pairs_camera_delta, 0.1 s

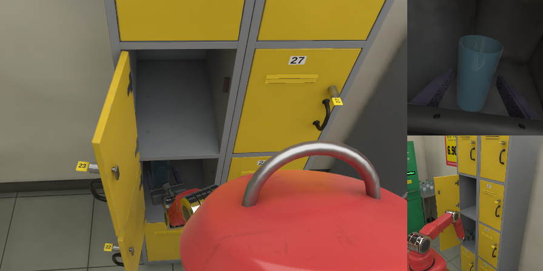R -172 146 1572, -29 -51 81, 96 -18 22, 91. Camera 1410, 7 -62 -78

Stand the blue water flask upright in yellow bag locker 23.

position x=-9 y=-21 z=+20 rotation rx=-0.2 ry=+0.0 rz=-0.1
